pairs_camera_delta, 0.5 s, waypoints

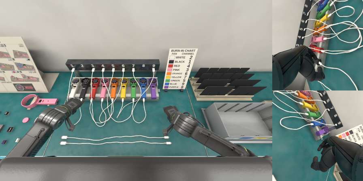R 179 147 614, 20 50 85, -31 -79 53, 12, tips 14 22 90, 14 57 92, 5 37 62, -8 33 56, -18 33 50. L -335 101 628, -37 31 88, -49 74 -47, 15, tips 14 -20 90, 14 -59 92, 6 -36 63, -9 -34 56, -18 -33 50. Base. Head 0 56. Camera 695, 0 -56 -83

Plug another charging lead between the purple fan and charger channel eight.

R: position x=+7 y=+115 z=-3 rotation rx=+0.1 ry=+7.7 rz=+12.1 grip=+1 thumb thumb_x=+0 thumb_y=+0 thumb_z=+0 middle middle_x=-1 middle_y=+0 middle_z=+0 ring ring_x=+0 ring_y=+0 ring_z=+0 little little_x=+0 little_y=+0 little_z=+0 | L: position x=-84 y=+150 z=-26 rotation rx=+3.1 ry=-24.8 rz=-11.1 grip=+1 thumb thumb_x=+0 thumb_y=+0 thumb_z=+0 index index_x=+0 index_y=+1 index_z=+0 middle middle_x=+0 middle_y=+0 middle_z=+0 ring ring_x=+0 ring_y=+0 ring_z=-1 little little_x=+1 little_y=+0 little_z=+0 | base forward=+0 left=+0 turn_left=+0.0
